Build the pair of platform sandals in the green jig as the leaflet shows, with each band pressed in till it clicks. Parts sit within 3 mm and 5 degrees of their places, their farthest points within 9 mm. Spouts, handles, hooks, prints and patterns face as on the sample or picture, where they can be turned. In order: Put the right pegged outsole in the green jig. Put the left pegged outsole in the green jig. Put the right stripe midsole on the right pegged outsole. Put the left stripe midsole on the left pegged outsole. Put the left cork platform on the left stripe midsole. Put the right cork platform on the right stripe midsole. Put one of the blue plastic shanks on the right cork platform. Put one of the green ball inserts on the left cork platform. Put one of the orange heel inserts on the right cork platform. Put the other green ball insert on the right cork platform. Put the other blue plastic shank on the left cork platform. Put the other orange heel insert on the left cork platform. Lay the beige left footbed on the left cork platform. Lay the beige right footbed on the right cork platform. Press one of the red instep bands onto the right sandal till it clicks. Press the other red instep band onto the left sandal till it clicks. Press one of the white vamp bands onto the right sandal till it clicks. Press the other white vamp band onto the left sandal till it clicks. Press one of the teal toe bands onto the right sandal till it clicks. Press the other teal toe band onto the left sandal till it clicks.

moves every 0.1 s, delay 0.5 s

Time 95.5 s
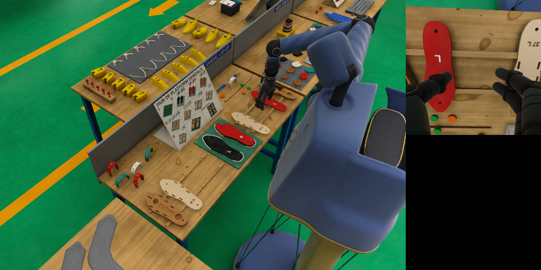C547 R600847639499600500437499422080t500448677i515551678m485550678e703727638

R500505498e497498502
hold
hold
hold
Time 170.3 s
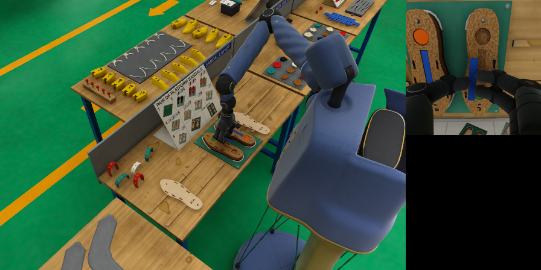C547 R535848564499600501436500423007t500484659i515513660m485513660e589724648

R500499499
hold
R500502499501500500500
R499504499t500504498i500497499m500496498
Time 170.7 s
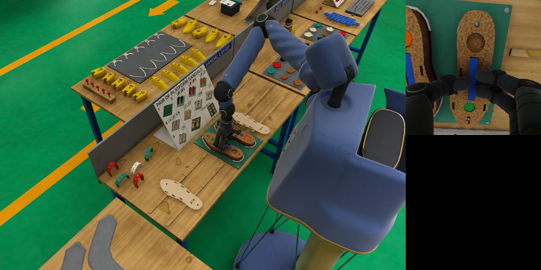C547 R534854560499600500440500420007t500484659i515513660m485513660e584729646

R500504499501501500500t500501499i500499499m500499499
R501504499t500499500i500501500m500501500
Rt500498500i500502500m500502500
R500500499t500497500i500504500m500503500
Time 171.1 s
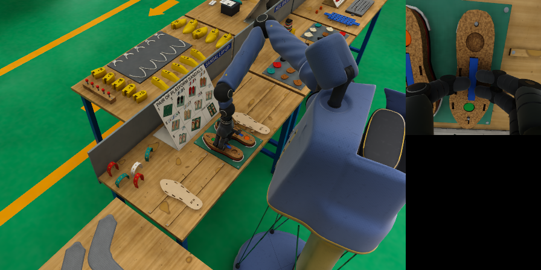C547 R534854560499600500440500420007t500484659i515513660m485513660e584729646

Rm500504500
hold
hold
hold
